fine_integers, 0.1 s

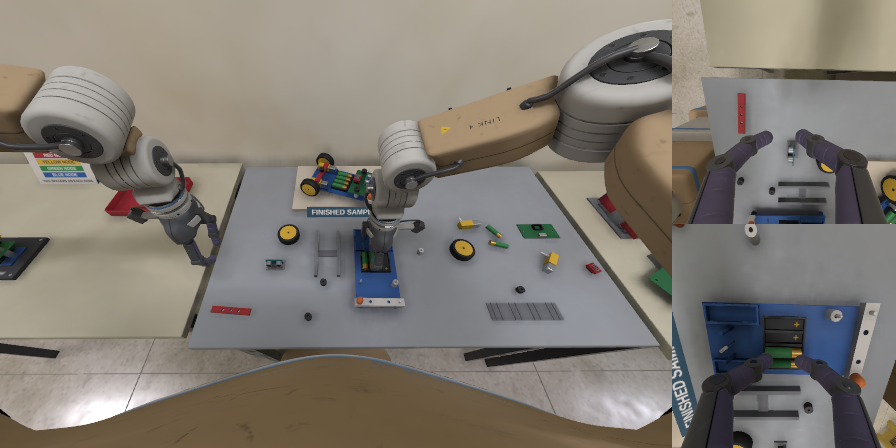R 361 -93 862, -1 1 -100, -100 2 1, 24, tips 0 -21 146, 0 20 147. L 338 269 935, 1 0 -100, 100 7 1, 26, tips 0 22 146, 0 -21 147. Base. Head 0 54. Camera 94 1 1373, 58 0 -81, 0 -100 0
36082,-9318,86215,21945,-22452,-152,2445,0,-2096,14629,0,2010,14656,33845,26878,93496,21440,22916,81,2568,0,2161,14599,0,-2067,14670,0,0,0,-12,9484

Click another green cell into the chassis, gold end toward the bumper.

36093,-9326,85660,21941,-22456,-150,2503,0,-2122,14635,0,2023,14667,33844,26888,93492,21441,22916,83,2548,0,2198,14659,0,-2062,14698,0,1,0,6,9483
